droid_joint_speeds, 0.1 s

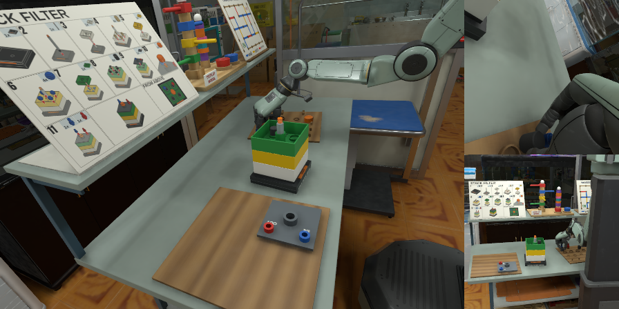R joints 1 24 67 23 -57 -66, 740 55 41, 25 -19 -95, 62 78 1, 11, tips 19 35 148, 21 76 150, 8 53 82, -13 48 73. Torso joints 796. Base. Camera 316 914 494, 50 -70 -50, -85 -52 -12

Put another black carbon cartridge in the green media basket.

[0.00, -0.01, 0.07, -0.02, -0.06, 0.03, 1.00, 0.000, 0.000, 0.000, 0.000, 0.000, 0.000, 0.000, 0.000, -0.011, 0.000, 0.000, -0.010, 0.000, 0.000, 0.000, 0.00]
